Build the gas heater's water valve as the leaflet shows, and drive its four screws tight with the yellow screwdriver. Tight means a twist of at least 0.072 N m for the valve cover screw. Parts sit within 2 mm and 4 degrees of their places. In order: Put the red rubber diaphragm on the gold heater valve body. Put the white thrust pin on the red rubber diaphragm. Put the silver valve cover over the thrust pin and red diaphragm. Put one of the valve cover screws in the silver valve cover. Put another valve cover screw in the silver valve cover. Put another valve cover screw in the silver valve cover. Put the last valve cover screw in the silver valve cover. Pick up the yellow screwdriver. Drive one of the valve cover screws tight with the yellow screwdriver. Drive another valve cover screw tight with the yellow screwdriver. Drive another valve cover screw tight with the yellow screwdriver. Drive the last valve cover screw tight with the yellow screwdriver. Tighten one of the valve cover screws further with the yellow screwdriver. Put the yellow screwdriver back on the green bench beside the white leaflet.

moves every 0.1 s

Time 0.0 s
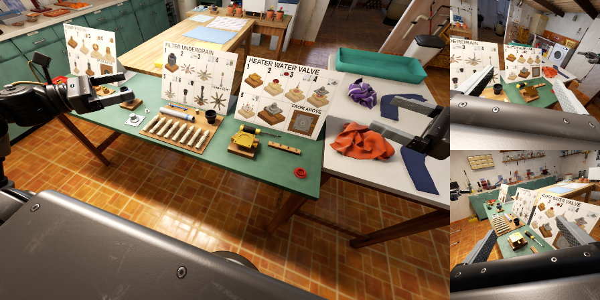C552 R592565331436511576576492564110e647590226 L432565360585507552552495415110e362604281

hold
R500497500 L500497500
R500491500e500491500 L500491500e500491500
R500483500e500483499 L500483500e500483499
R500477499e500477500 L500477500e500477500
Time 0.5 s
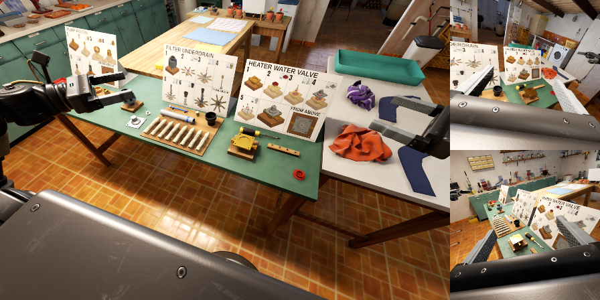C552 R592565331437511576576492564110e647591226 L432564360585507552552495415110e362605281

R500473499e501475502 L500473499e499475502
R500474500e501476501 L500474500e499476502
R500479500e500479500 L500479500e500479500
R500479500e500480500 L500480500e500479500
R500479500e500479500 L500479500e500479499
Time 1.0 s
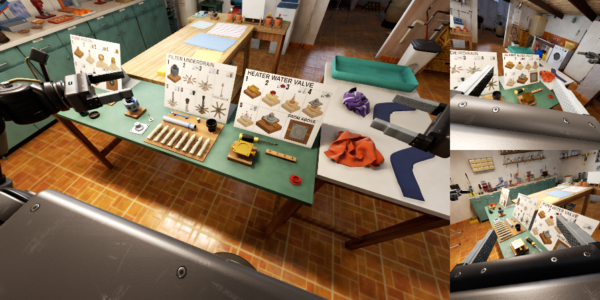C552 R592564331437511576576492564110e647591226 L432563360585507552552495415110e362604282

R500485500e499482498 L500484500e502482497
R500493500e499490497 L500493500
hold
L500500500
hold
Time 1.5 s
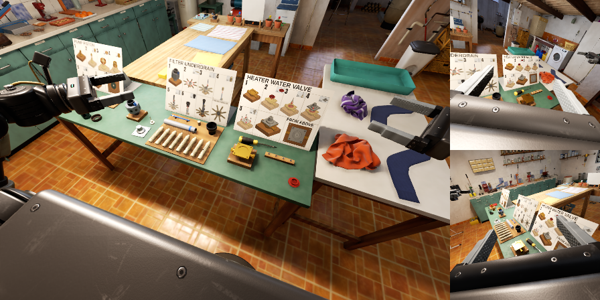C552 R592566331437511576576492564110e647590226 L432565360585507552552495415110e362604281

hold
hold
B508500504
B522500510
B537501517
B548501522
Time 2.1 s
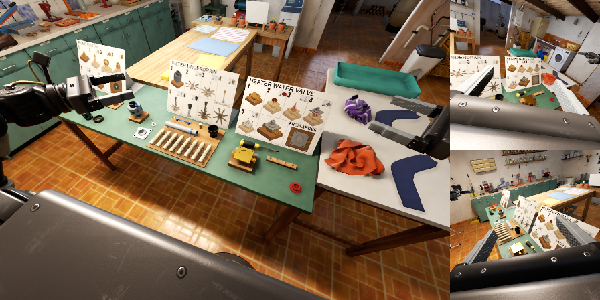C552 R592565331437511577576491564110e648590228 L432564360585507552552495415110e363604283

L501503506 B553501524
B549501522
B540501519
L498497495 B526500512
hold
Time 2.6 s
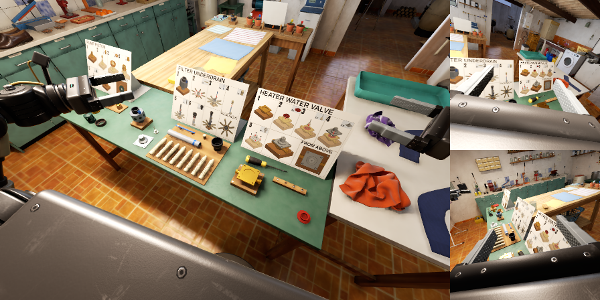C552 R592566331436511576576492565110e647590225 L432565360585507552552495415110e362604280

hold
hold
hold
hold
hold
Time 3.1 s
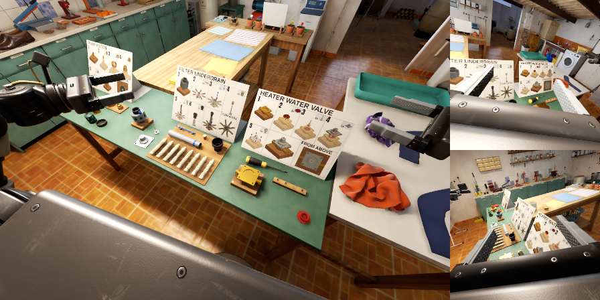C552 R592565331437511576576492564110e647590226 L432565360585507552552495415110e362604281

hold
hold
hold
hold
R500503500499500500495
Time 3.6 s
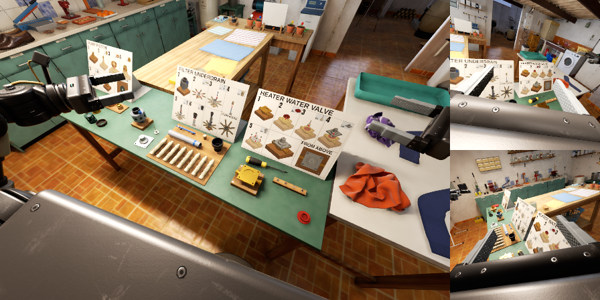C552 R592565331437511576576492564110e647590226 L432565360585507552552495415110e362604281

R498515496497502499500
R495530491495505498488
R493541486493507498500
R492548485491508498492
R492550485491508498500
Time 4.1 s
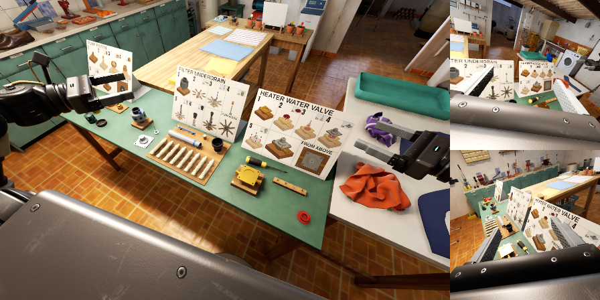C552 R590582326444521580582496558090e646594217 L432565360585507552552495415110e362604281

R492550485491508497493
R492550485491509497500
R492550485491509497493
R492550484491509498500
R492550484492509498493
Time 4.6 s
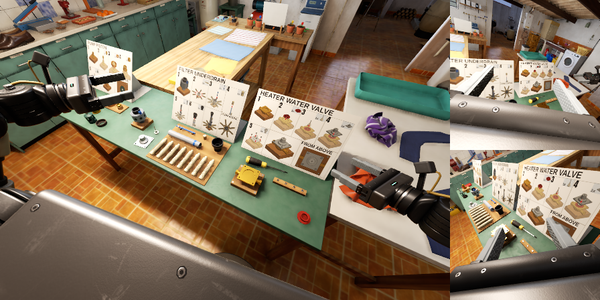C552 R585609318459537583590501544076e641602207 L432565360585507552552495415110e362604281

R493550484492509497500
R492550484492509497493
R492550484492510497500
R493549484492510498493
R493549484492510498500
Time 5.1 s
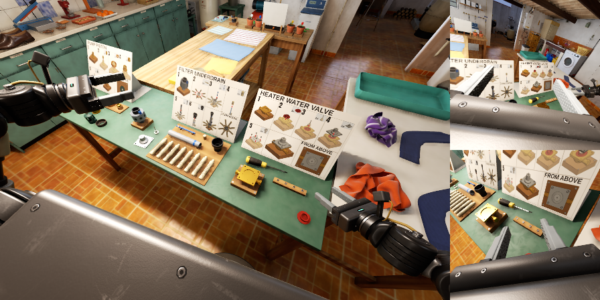C552 R581636310475550583596502527055e627617197 L432565360585507552552495415110e362604281

R493548484493510497494
R493543486494509497500
R494537487494508498497
R496530490495506498500
R497524492497505499500
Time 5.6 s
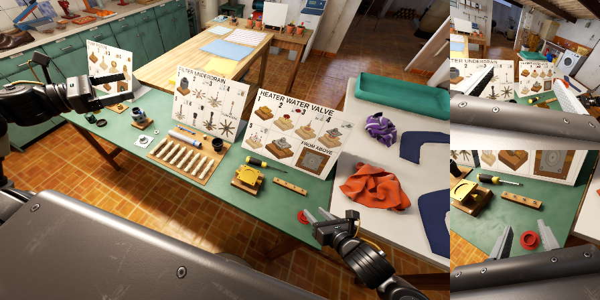C552 R578657303490560579599500513046e605630186 L432565360585507552552495415110e362604281

R498514495498503499500
hold
hold
hold
R501509502
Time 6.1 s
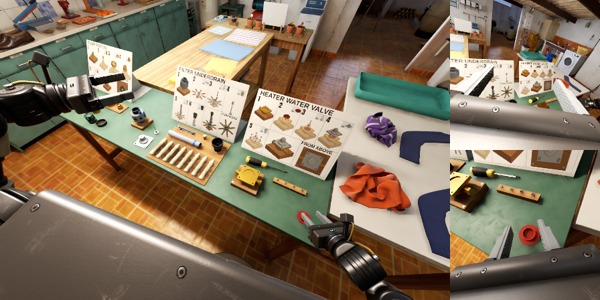C552 R577661301492562578599500510046e600632184 L432565360585507552552495415110e362604281

R501518503
R500521504501501501500
R500519504e484507500
R499516504500500500500e488506502
R500512504
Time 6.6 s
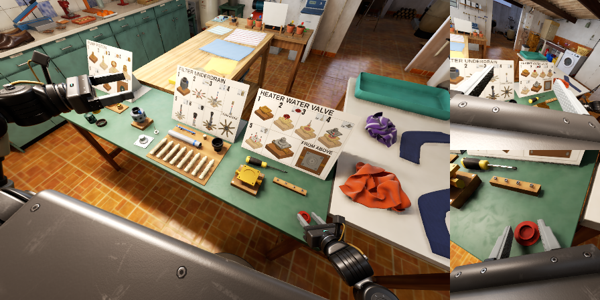C552 R577671304492561579600500510046e594635184 L432565360585507552552495415110e362604281

R500506503
hold
hold
R500500499500500500481
hold
hold
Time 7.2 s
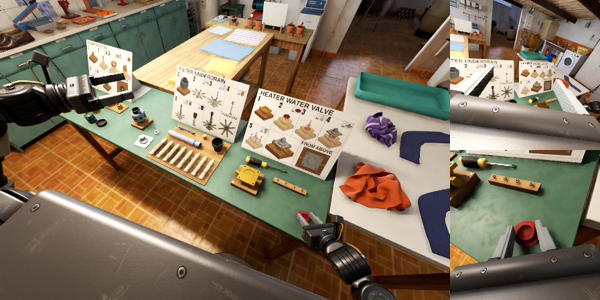C552 R577672304492561579600500510031e593635184 L432565360585507552552495415110e362604281

hold
hold
R500500500500500500495
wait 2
R499486501
R494474504500499500500
R481473513500495500500
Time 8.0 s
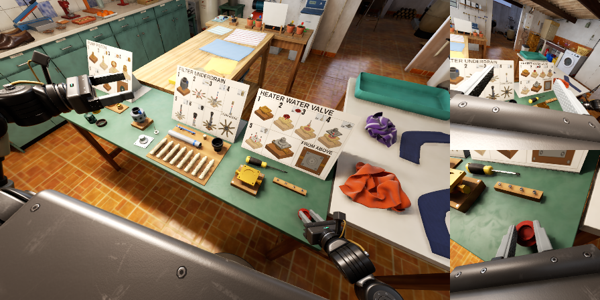C552 R575665305491561578599500511031e595635186 L432565360585507552552495415110e362604281

R468480521499491500500
R460485526499489500500
R456488528499489500500
R455489528500489500500e493509549
R456489528500488500500e492507550
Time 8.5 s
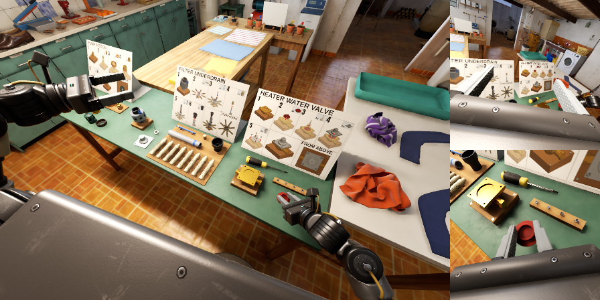C552 R553658320477562575595500530031e595640207 L432565360585507552552495415110e362604281

R457489527500488500500e491504550
R459490526500489501500e490501548
R463490523500490501500e490500543
R468491520500492501500
R475494515500493500500
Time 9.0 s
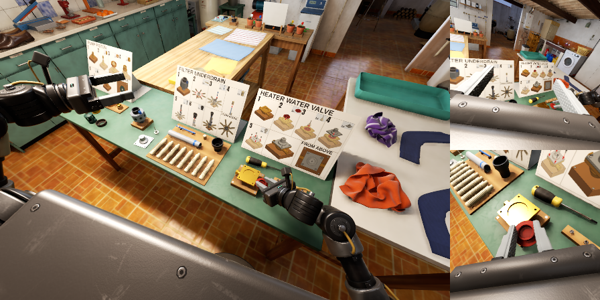C552 R534653332463562570589500546031e590641231 L432565360585507552552495415110e362604281

R481495511501495500500
R490497506
R497498502500499500500
hold
hold
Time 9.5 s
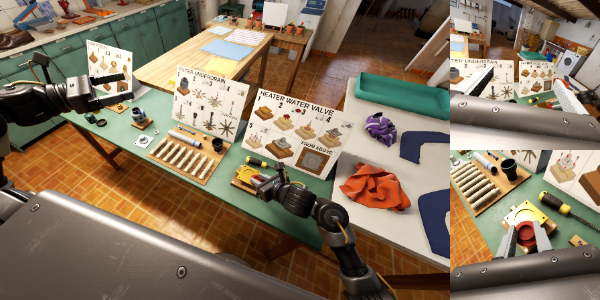C552 R530652335461561568587500550031e588640237 L432565360585507552552495415110e362604281

hold
hold
R495501508
R490502517
R488503521
R488504520
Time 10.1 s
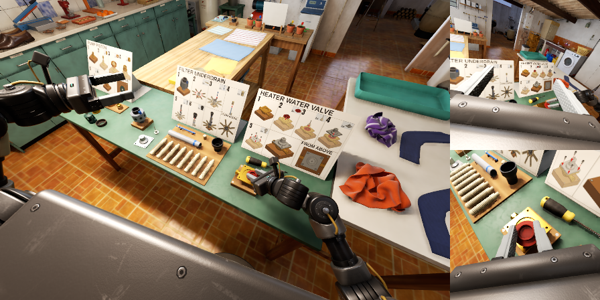C552 R527653341461562568587500550031e584640242 L432565360585507552552495415110e362604281

R491505515
R495507508
hold
hold
hold
hold
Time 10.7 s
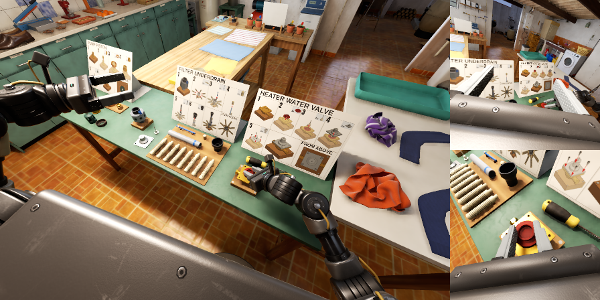C552 R524655345461562568587500550031e582639244 L432565360585507552552495415110e362604281

R500501500e496502497
R500503500e496502496
R500505500
R500506499
R500506499
